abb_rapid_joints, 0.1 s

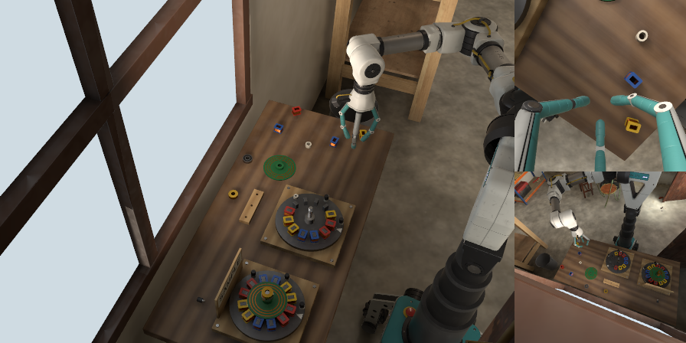R joints 69 65 -71 109 -96 91 -60, 441 -261 75, -3 6 -100, 21 -98 -6, 39, tips 0 -26 199, 22 13 200, -22 13 200. Torso joints 356. Base. Camera 148 951 1386, 30 -56 -77, -89 -46 0
MoveAbsJ [68.9,65.1,-70.6,109.4,-96.2,90.6,-59.6], vmax, fine, tool0;
g_MoveTo 39.1;
Set_thumb [0.0,-25.9,199.3];
Set_index [22.5,13.0,199.6];
Set_middle [-22.5,13.1,199.5];
Set_torso [356.5];
Set_base [0.0,0.0,0.0];

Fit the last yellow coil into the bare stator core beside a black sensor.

MoveAbsJ [66.3,72.7,-70.2,105.3,-94.3,87.1,-84.5], vmax, fine, tool0;
g_MoveTo 39.3;
Set_thumb [0.0,-25.8,199.3];
Set_index [22.3,12.8,199.6];
Set_middle [-22.4,12.9,199.5];
